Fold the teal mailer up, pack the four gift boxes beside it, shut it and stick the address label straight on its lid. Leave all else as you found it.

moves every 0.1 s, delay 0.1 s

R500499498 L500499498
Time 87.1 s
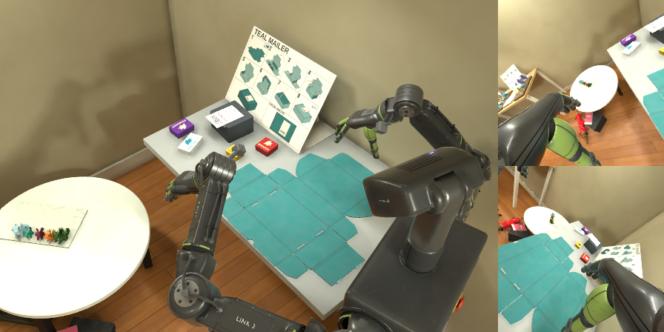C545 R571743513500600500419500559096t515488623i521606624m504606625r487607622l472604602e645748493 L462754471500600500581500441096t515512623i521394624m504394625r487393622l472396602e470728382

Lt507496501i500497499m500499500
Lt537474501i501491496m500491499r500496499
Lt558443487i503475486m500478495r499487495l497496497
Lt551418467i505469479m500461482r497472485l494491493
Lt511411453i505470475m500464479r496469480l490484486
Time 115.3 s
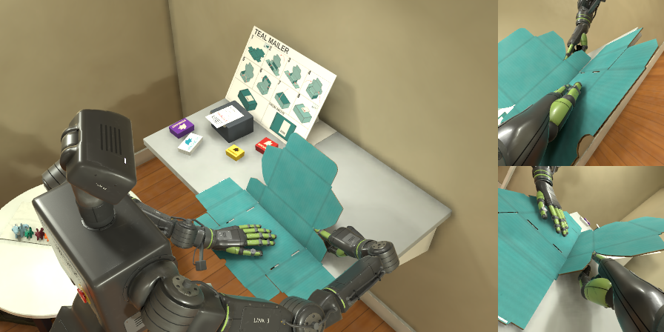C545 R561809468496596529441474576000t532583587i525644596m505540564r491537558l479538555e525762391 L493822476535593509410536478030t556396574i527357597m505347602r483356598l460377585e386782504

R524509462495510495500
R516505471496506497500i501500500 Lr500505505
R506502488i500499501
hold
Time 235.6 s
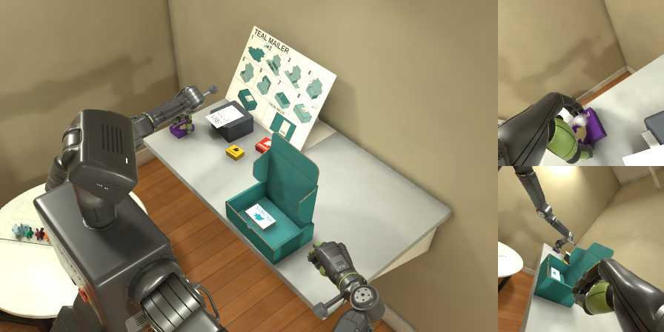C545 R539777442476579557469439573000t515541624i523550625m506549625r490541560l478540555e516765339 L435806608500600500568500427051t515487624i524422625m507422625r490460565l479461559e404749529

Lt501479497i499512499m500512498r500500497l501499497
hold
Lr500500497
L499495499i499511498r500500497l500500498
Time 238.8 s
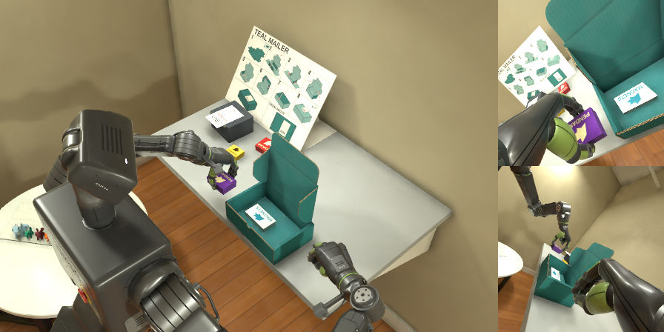C545 R539777441476579557469438573000t515541624i523550625m506549625r490541560l478540555e516765340 L478781515500600501426500433049t515487624i524423625m507423626r490458556l478458551e392757527

L529499457500504499500
L531499459e548508484
L536498465e550503482
L541499472e548500480
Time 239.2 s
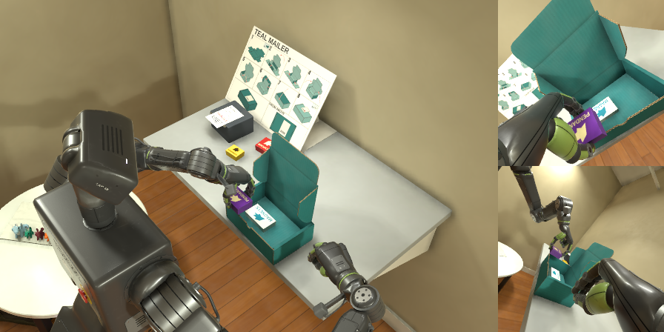C545 R539777441476579557469439573000t515541624i523550625m506549625r490541560l478540555e516765340 L490781496500600500421500438049t515487624i524423625m507423626r490458556l478458551e411762521

L546499478
L546501484
L539513489
L529528493
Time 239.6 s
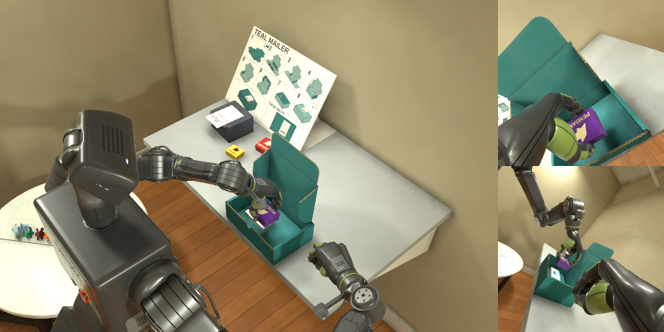C545 R539777441476579557469438573000t515541624i523550625m506549625r490541560l478540555e516765340 L513783485500600500421500438049t515487624i524423625m507423626r490458556l478458551e434761509

L514541497
L502547500e490516493
L497539501
L497525501
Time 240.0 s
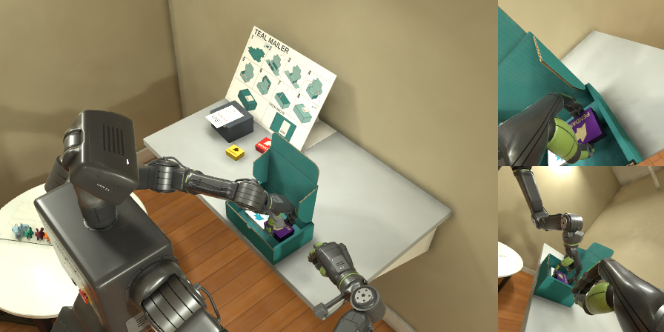C545 R539777441476579557469438573000t515541624i523550625m506549625r490541560l478540555e516765339 L519798483499600500421500438049t515487624i524423625m507423626r490458556l478458551e433765505

L498511500
L499502500
L499501501500501500500
hold
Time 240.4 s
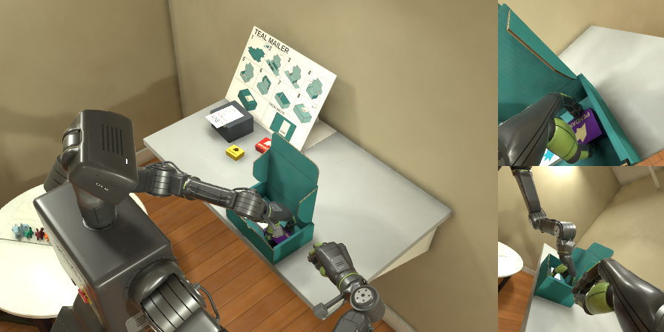C545 R539777441476579557469438573000t515541624i523550625m506549625r490541560l478540555e516765340 L519804483500600500421500438049t515487624i524423625m507423625r490458556l478458551e431768504

hold
L499499500
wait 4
L499499500
hold
hold
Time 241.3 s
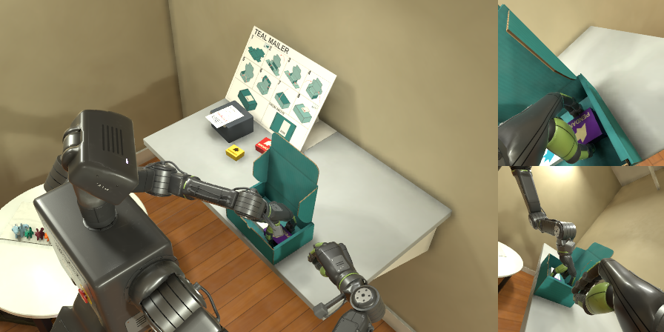C545 R539777441476579557469438573000t515541624i523550625m506549625r490541560l478540555e516765340 L519804483500600500421500439049t515487625i524423625m506423626r490458556l478458551e431768505

Lt500479497i500509499m499509498r500499499
Lt500490499i500504500m499505499r500499500
Lt500501500i500499500m501500500r500501500
Lt500503500i500498500m501498500r500501500
Lt500504500i500496500m500496500
Lt500506500i500492500m500491500r500501502l500501502
Lm499492500r500501506l500501503
Lt500501500m500495500l501502506
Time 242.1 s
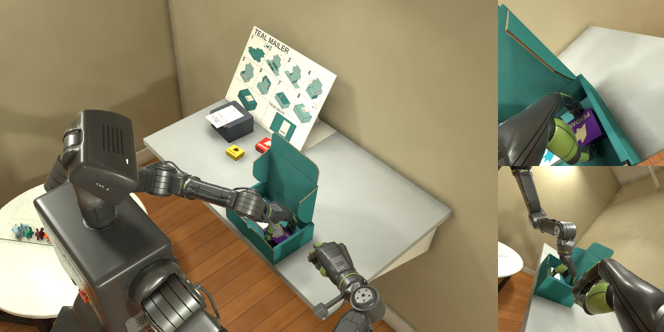C545 R539777441476579557469438573000t515541624i523550625m506549625r490541560l478540555e516765340 L519804483500600500421500439062t515493625i524417626m507416626r490459557l478459552e431768505

Lt500498500l500500504
Lr500500502l500500502
Lr500500502l500500502
Lr500500502
Lr500500502
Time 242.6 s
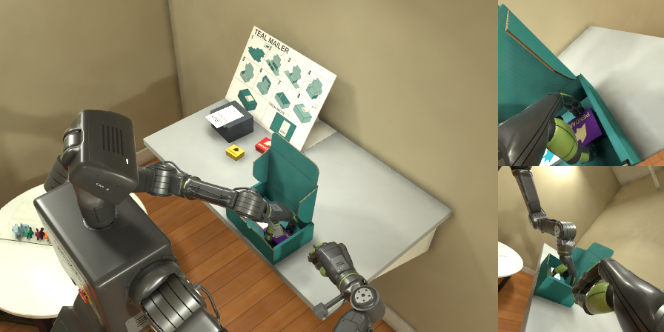C545 R539777441476579557469438573000t515541624i523550625m506549625r490541560l478540555e516765340 L519804483500600500421500439064t515493625i524414625m507414626r490460564l478460558e431768505

Lr500500502l500500501
Lr500500502l500500501
hold
L498499501
Ll501501501
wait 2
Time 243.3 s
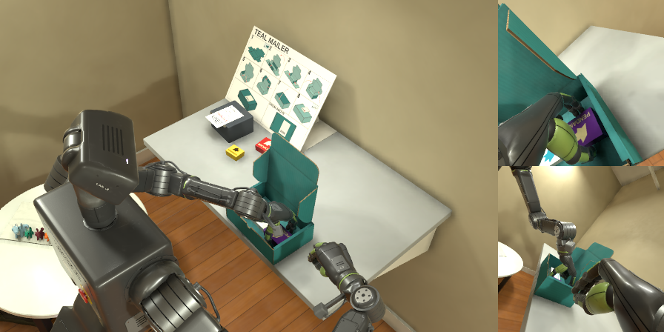C545 R539777441476579557469438573000t515541624i523550625m506549625r490541560l478540555e516765340 L519804483500600500421500439064t515493625i524414625m507414626r490460566l479461559e431768505

L498477500i500501500m500501500
L497455501500499500500t500495500i500503500m500503499r500500499l500500499
L496447502t500501500i499500500m500501500r499500500l500499500
L491451503t500500499i500499500r499500500l500500501e508481510
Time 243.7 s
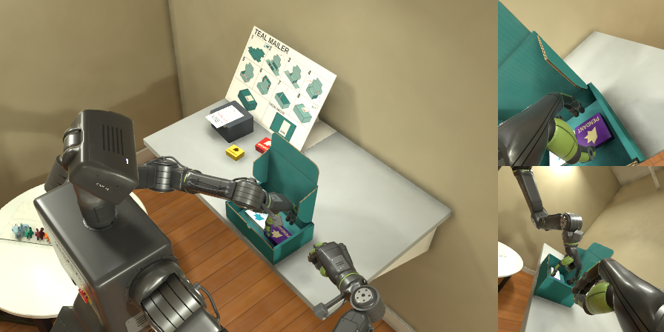C545 R539777441476579557469438573000t515541624i523550625m506549625r490541560l478540555e516765340 L518792484500600500421500438060t515491625i524416625m507415625r490460566l479461559e433765506

L475467507t500501500i500499500r500500501l500500501e492489516
L458486512
L450499515
L449504519
